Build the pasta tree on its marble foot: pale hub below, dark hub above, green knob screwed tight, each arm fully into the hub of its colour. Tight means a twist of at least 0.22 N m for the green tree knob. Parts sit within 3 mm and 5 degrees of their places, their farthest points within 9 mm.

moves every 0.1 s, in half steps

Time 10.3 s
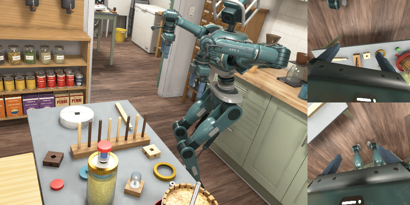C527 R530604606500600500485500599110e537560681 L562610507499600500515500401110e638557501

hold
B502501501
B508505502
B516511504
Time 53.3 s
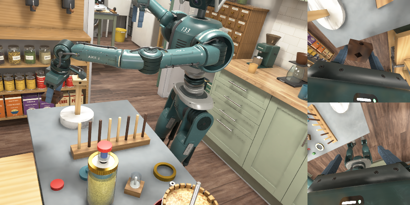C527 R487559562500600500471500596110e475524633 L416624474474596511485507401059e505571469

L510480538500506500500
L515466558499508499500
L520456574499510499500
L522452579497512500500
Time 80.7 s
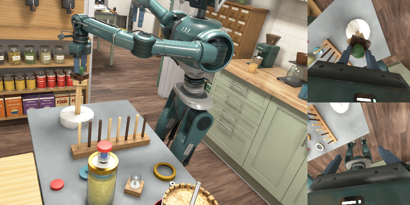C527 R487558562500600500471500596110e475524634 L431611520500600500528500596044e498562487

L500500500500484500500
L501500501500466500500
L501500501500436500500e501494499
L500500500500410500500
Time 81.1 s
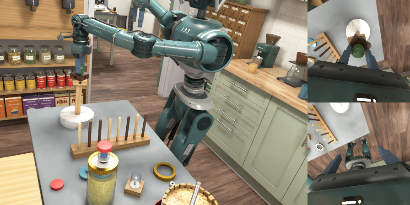C527 R487558562500600500471500596110e476524633 L431611520500600500499500600044e498562487

L499498499500400500500
L500498500500396500500
L500502500499394499500
L500500500499396499500e500496503
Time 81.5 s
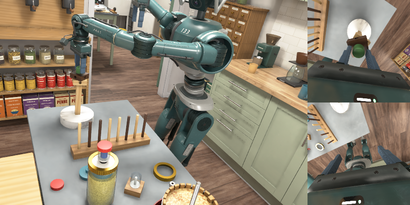C527 R487558561500600500471500596110e476525633 L431611520500600500429500570044e498563487

L500500500500396500500
L500500500500398500500
L500502500500396500500
L500500500499396499500e501496501
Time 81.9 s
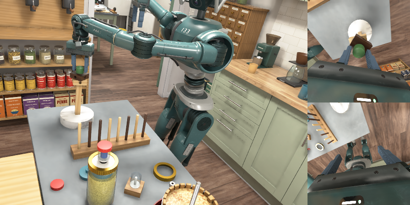C527 R487558561500600500471500596110e476524633 L431611520500600501400500508044e498563487

L500500500499396499500
L500498500500394500500
L500500500500396500500
L500500500500398500500e501498499
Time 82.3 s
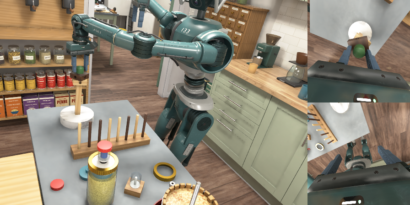C527 R487558562500600500471500596110e476524633 L431611520500600501431500428044e498563487

L500500500500394500500
L500498500499396499500
L500500500499396499500
L500502500500396500500e499498499
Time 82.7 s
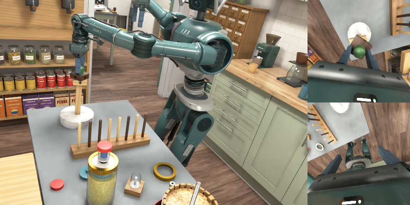C527 R487558562500600500471500596110e476525633 L431611520500600500504500400044e498563487

L500500500500396500500
L500500500500396500500
L500504500500396500500
L500500500500394500500e501498499
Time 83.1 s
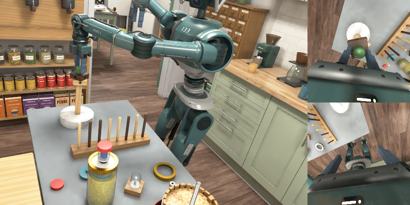C527 R487558562500600500471500596110e475524633 L431611520500600501574500433044e498563487

L500500500500396500500
L500498500500398500500
L500498500499410499500
L500500500499426499500
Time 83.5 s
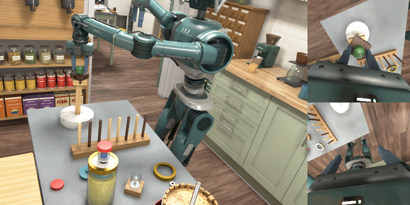C527 R487558561500600500471500596110e476524633 L431611520500600500600500502044e498563487

L500500500500456500500
Le500496497
hold
L500502500500500500460
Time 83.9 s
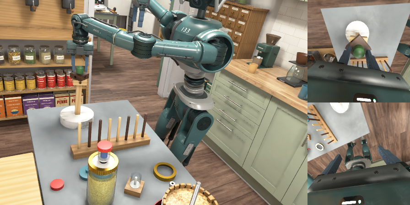C527 R487558562500600500471500596110e475524633 L431611520500600500598500522044e498563487

L500502500500500500460
L500500500500502500460
L500500500500502500466
hold
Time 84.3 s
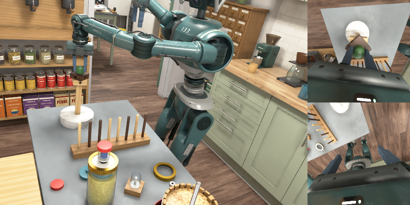C527 R487558562500600500471500596110e475524633 L431611520500600500598500521033e498563487

hold
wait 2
L501500501500526500500
L501500501500554500500
L500500500500578500500
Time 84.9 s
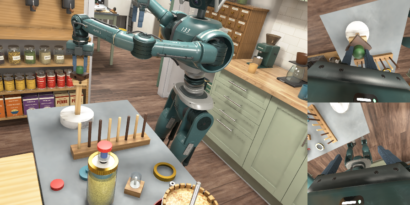C527 R487558562500600500471500596110e475524633 L431611520500600500600500501033e498563487

Re501500499 L500500500501594501500e501494499
L500500500501602501500
L500500500501604501500
L499500501500602500500
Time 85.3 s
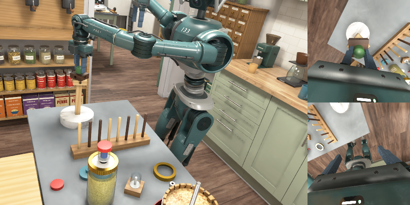C527 R487558562500600500471500596110e476524633 L431611520500600500580500440033e498563487

L499500501501602499500
Re501500499 L500500503503604500500e500496497
L500500503504604501500
L500500503503602500500
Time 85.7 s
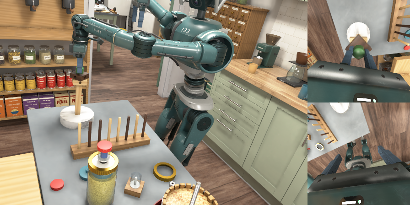C527 R487558561500600500471500596110e476524633 L431611520500600499504499400033e498562487

L500500503503602500500
L500500503504604499500
Re500500500 L500500503504604499500e500496497
L500500503504604499500
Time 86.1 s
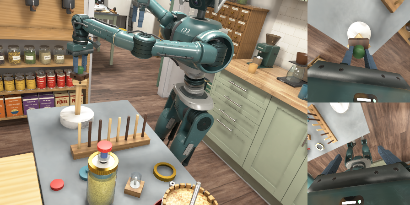C527 R487558561500600500471500596110e476524633 L430611520499600499433499426033e498562487

L501500501504604499500
L503500503503604497500
L503500503501602499500
L503500503501602499500e497496503
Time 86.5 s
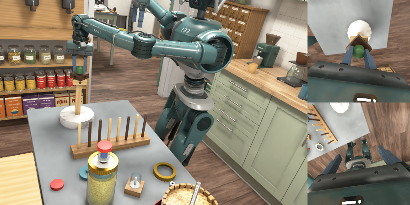C527 R487558561500600500471500596110e476524633 L430611520499600500400499496033e498563486

L501500501501602499500
L501500501501604499500
L501500501500602500500
L501500501500602500500e501496499
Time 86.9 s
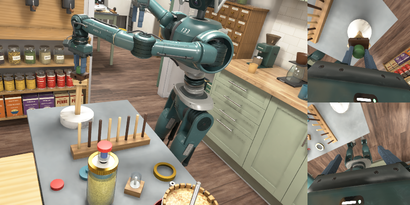C527 R487558561500600500471500596110e476524633 L430611520500600500427500568033e498563487

L501500501501602501500
L500500500503604500500
L500500500503600500500
L501500501503586500500
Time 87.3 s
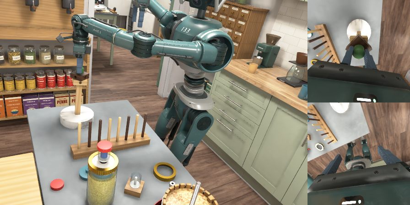C527 R487558562500600500471500596110e476523634 L430611520500600499486501599033e498562487

L501500501503568500500
L501500501504536499500
L501500501504512499500
hold
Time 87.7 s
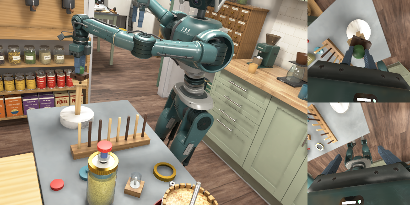C527 R487558562500600500471500596110e476523634 L430611520500600499527501596033e498563487

hold
L501500501503500500511
hold
hold
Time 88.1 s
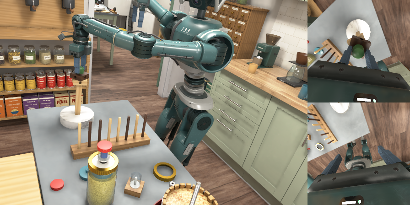C527 R487558562500600500471500596110e476523634 L431611520499600499528501596044e498563487

L500500500
Re501500499 L500500500501490499500e500492500
L500498500501476499500
L500496500500452500500
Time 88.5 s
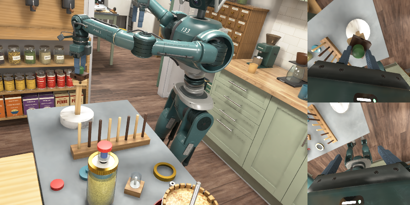C527 R487558562500600500471500596110e476524634 L431611520500600500522500598044e498562487

L500498500500420500500
L500500500500402500500
L500500500500396500500
L500502500499396499500e500496503
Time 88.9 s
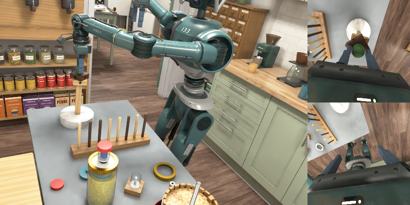C527 R487558562500600500471500596110e476524634 L431611520500600501452499588044e498563486

Re497508500 L500502500499396499500
L500500500499396501500
L500498500500396500500
L499498499500396500500e497496503
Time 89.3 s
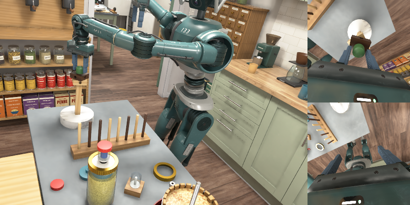C527 R487558562500600500471500596110e475524633 L431611520500600500407500537044e498563487

L500500500499394499500
L501502501500396500500
Re501502499 L500502500500396500500e501500499
L499500499500394500500
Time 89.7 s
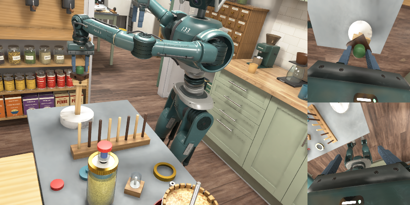C527 R487558562500600500471500596110e475524633 L431611520500600500414500450044e498563487

L500498500500396500500
L501500501500398500500e501496499
L500500500500396500500
L500498500500396500500
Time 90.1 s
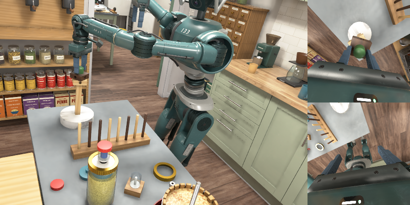C527 R487558562500600500471500596110e476525633 L431611520500600500475500403044e498562487

L500500500500396500500
L500502500500394500500
L500500500500396500500e500496500
L500500500500394500500
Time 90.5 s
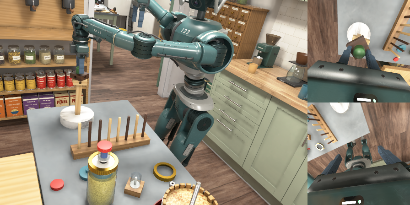C527 R487558562500600500471500596110e476525633 L431611520500600500553500415044e498563487

L500498500500396500500
L500500500501396499500
L500500500500394500500
L500500500499404499500e503496500
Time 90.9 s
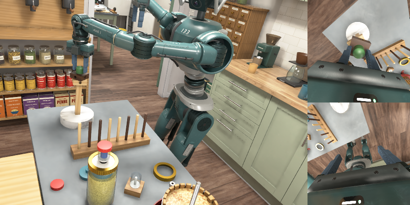C527 R487558562500600500471500596110e476525633 L431611520500600500598500479044e498563487

L500500500500418500500
L500500500500442500500
L501502499500472500500
hold
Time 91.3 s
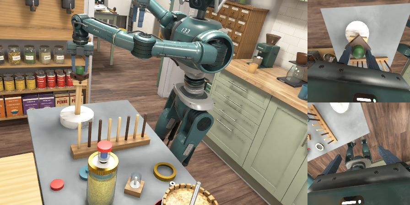C527 R487558562500600500471500596110e476524633 L431611520500600500598500522044e498563487

hold
L499500501500502500460
L499500501500502500460
L500500500500500500460
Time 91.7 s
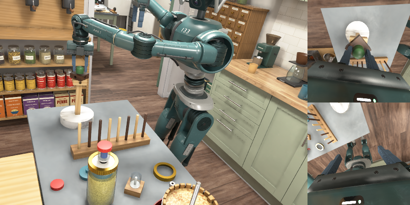C527 R487558562500600500471500596110e476524633 L431611520500600500597500523035e498563487

L501500499500500500465
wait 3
L500500500
hold
hold
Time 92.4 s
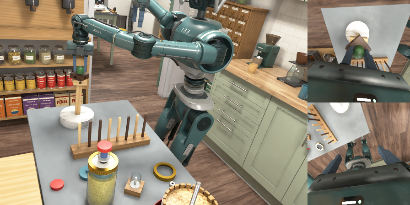C527 R487558562500600500471500596110e476524633 L431611520500600501597500523033e498563487

L500500500500526500500
L500500500500556500500
L500500500500578500500
Re500500500 L500500500500594500500e501494499
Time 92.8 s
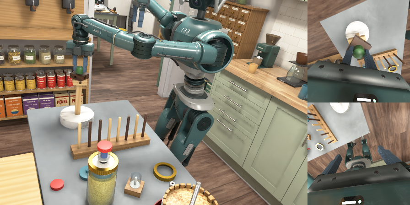C527 R487558562500600500471500596110e476524633 L431611520500600500600500494033e498563487

L500500500501600501500
L499500501501604501500
L499500501501604501500
L499500501503604500500
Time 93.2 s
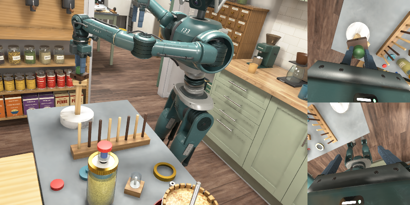C527 R487558561500600500471500596110e476524633 L431611520500600499559499420033e498563487

L499500501503602500500e501496499
L499500501503604500500
L499500501503604500500
L500500503503602500500
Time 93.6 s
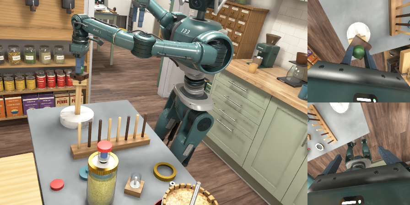C527 R487558562500600500471500596110e476525633 L431611520500600499485499401033e498563487

L500500503503602500500e501496496
L500500503504604499500
L500500503504604499500
L503500503504604499500
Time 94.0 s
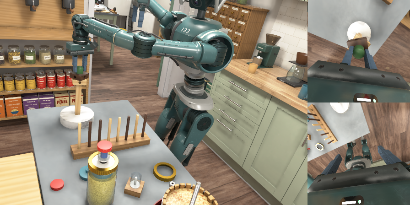C527 R487558561500600500471500596110e476524633 L430611520499600499426499433033e498562487

L503500503503604497500
L503500503501604499500e500494500
L503500503501604499500
L503500500501602499500
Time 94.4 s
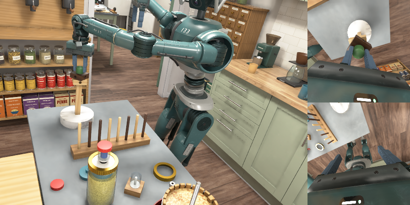C527 R487558562500600500471500596110e476524633 L430611520499600500401499516033e498562487

L501500501501604499500
L501500501500604500500
L501500501500604500500e500494500
L501500501503604500500
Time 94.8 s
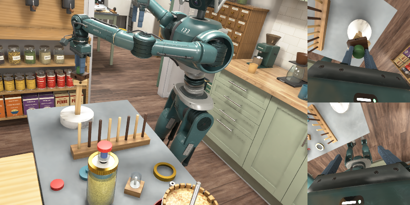C527 R487558561500600500471500596110e476524633 L430611520500600499442501581033e498562487

L501500501503604500500
L501500501503600500500
L501500501503586500500
L501500501503566500500
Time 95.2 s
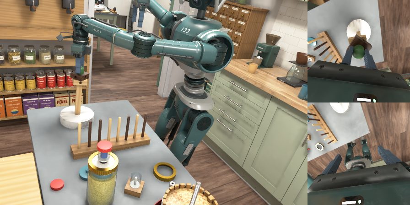C527 R487558562500600500471500596110e475524633 L430611520500600499512501599033e498562487

L501500501504536499500
L503500500504512499500
hold
hold
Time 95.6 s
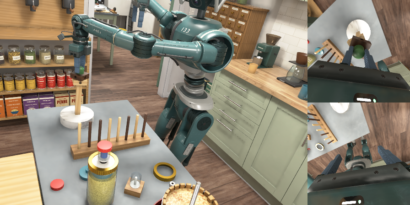C527 R487558562500600500471500596110e475524633 L430611520500600499528501596033e498563487

L503500503503500500511
hold
L501500501
L499500499501498499500
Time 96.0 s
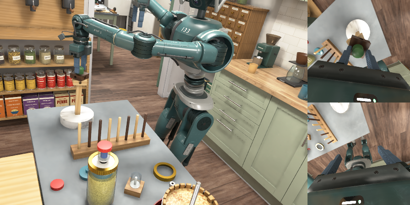C527 R487558562500600500471500596110e475524633 L431611520499600500528500596044e498563487

L500502500501496499500
L500502500500484500500
L501500499500466500500e497494500
L500500500500436500500
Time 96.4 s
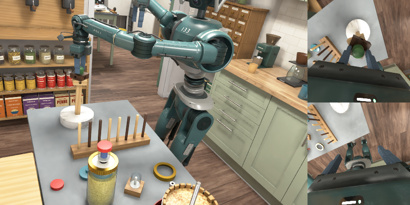C527 R487558562500600500471500596110e475524633 L431611520500600500515500599044e498562487

L500500500500410500500
L500502500500400500500
L500500500499396499500
Re501500499 L500498500499396499500e500494503
